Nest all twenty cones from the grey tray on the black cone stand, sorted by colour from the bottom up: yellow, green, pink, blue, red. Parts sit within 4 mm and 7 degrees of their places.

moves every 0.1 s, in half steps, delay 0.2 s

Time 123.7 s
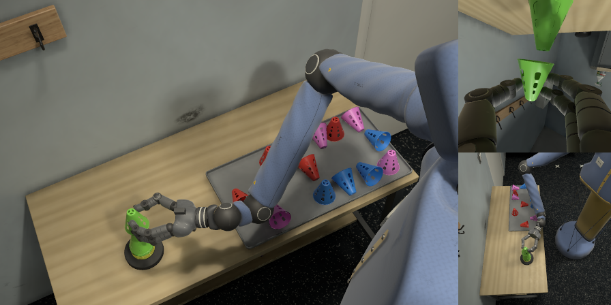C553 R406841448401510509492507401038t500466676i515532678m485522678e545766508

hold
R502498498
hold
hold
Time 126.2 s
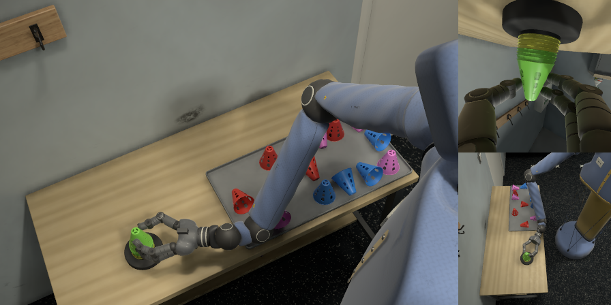C553 R406864446401509509492507401040t500465676i515533678m485522678e543780496

Rt500496500i500504500m500504500
Rt500494500i500507500m500516500
Rt500496500i500504500
Rt500498500
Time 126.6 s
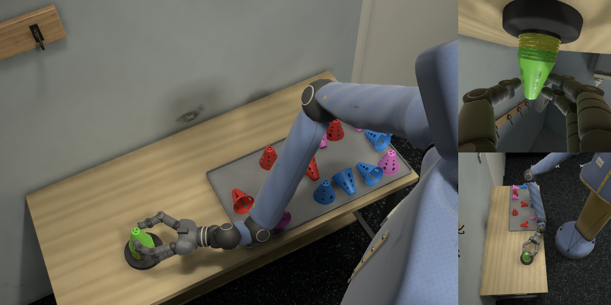C553 R406864446401509509491507401046t500462677i515536678m485525678e543780496

hold
R500498498
hold
hold
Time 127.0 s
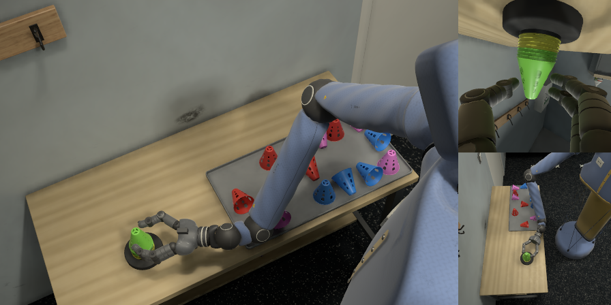C553 R406864446401509509491507401059t500458677i515540678m485540678e543780496

R524486503t500504500i500496500m500496500e537508514
R549476509t500502500i500499500m500498500e563504531
R578474520500498496500t500506499i500496500m500495499e573480550
R594474528501494492500t500501500i500499500m500499500e572458562
R601480533501492490500t500504499i500496499m500496499e575446568
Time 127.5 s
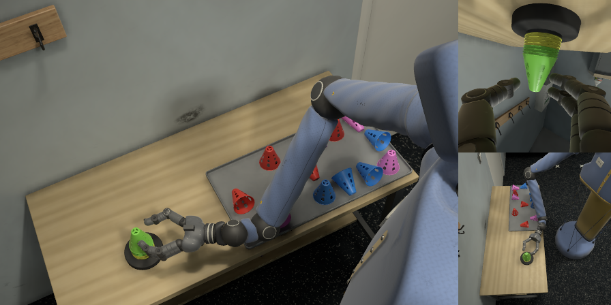C553 R411862447401510510491508401055t500461677i515538678m485538678e550781499

R603482533501492488500t500500501i500498500m500499500e575440566
R603484533501492486500t500503500i500498500m500498500e578436563
R605484533502492484500t500499501i500501501m500501501e582432559
R605488533502492484500i500500501m500500501e583432553
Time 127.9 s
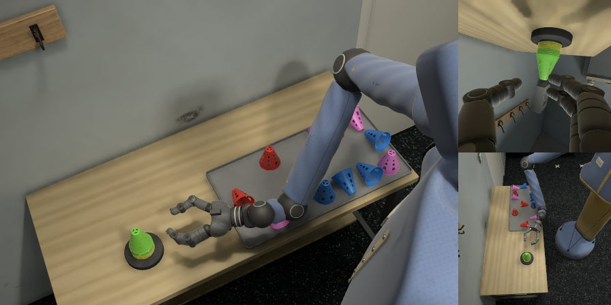C553 R434857455402519505497509400049t500464676i515535677m485535678e566770513

R605488535501490486500t500499500e583430547
R607490535501490486500e586428543
R605488535501492486500e589428538
R605490533502492484500e589428532
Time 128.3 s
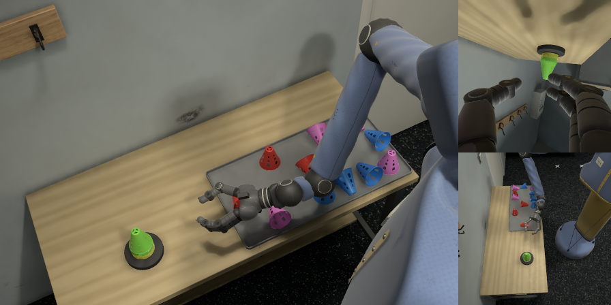C553 R457855463404529500503510401050t500463677i515535678m485535679e583756525

R605490533502492484500e592426528
R603490535502490484500e592426522
R605492537502490484500e597424516
R607492535500492484500e596428508
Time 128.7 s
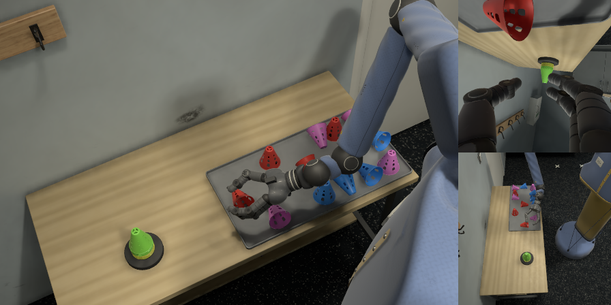C553 R479854471408540496509511401049t500463677i515535678m485535679e602742532

R607492534500492484500e600428503
R605492535502492484500e603434495
R605494535502492484500e608434489
R605494535502490484500e609438481
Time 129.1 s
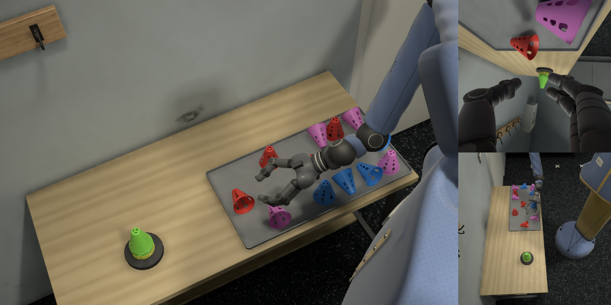C553 R502852479414550491516510402049t500463677i515535678m485535679e622727534

R605494535500490484500e609442473
R603496535500492484500e618450464
R601496535502492484500e630466449
R603496535502492484500e629476439
